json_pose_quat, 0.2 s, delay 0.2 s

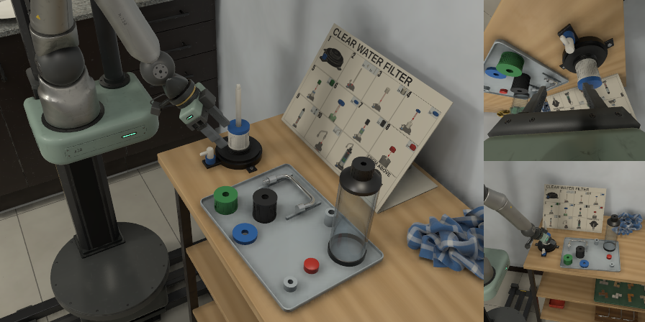R 363 289 118, 32 54 -78, -85 52 0, 72. Base. Camera 1289 -148 906, -67 35 -65, 47 88 0
{"arm": {"position": [0.363, 0.289, 0.118], "rotation": [0.289, -0.462, 0.822, 0.165], "gripper": 0.072}, "base": [0.000, 0.000, 0.000]}

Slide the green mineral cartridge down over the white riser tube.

{"arm": {"position": [0.424, 0.230, 0.103], "rotation": [0.291, -0.345, 0.884, 0.118], "gripper": 0.076}}
